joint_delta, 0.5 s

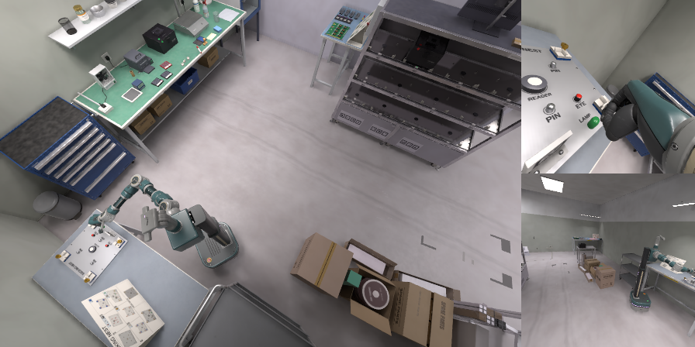R joints 66 68 -80 90 25 -48 82, 648 -430 938, 32 -8 -94, 82 -48 32, 0, tips 25 45 84, 17 48 125, 6 43 78, -10 40 71, -23 38 64. Torso joints 721. Base. Camera -263 452 2585, -21 -36 -91, -87 49 1

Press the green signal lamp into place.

R471486500476469522527500t497499497i500500500m500500496r500500495l500500496
